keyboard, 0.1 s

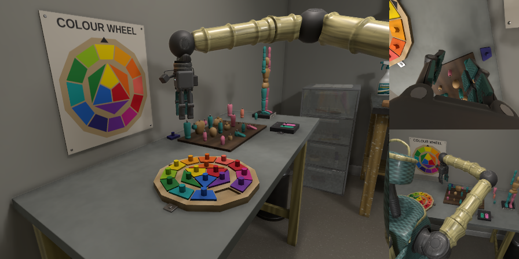R -43 164 810, -2 100 4, -24 -5 97, 50. Base. Camera 297, -1 27 96, 100 4 0

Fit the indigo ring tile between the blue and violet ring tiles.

> a7 w16 e8 j1
